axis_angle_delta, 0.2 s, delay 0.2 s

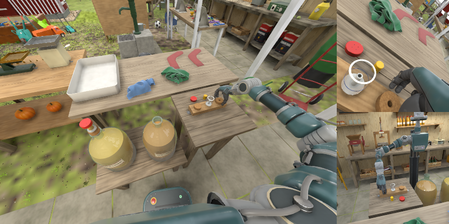R 601 -418 54, 0 0 -100, 99 15 1, 59, tips 15 10 124, 24 84 126, 6 84 125, -10 40 66, -21 39 60. Base. Camera 128 -15 597, 60 -7 -79, -13 -99 0

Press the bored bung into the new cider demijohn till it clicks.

position: 0.0 0.0 -0.1; gripper: 5.1; thumb: 0.0 0.6 0.0; index: 0.0 -0.5 0.0; middle: 0.0 -0.5 0.0; ring: -0.1 0.0 0.0; little: 0.1 0.0 -0.1
base: 0.0 0.0 0.0
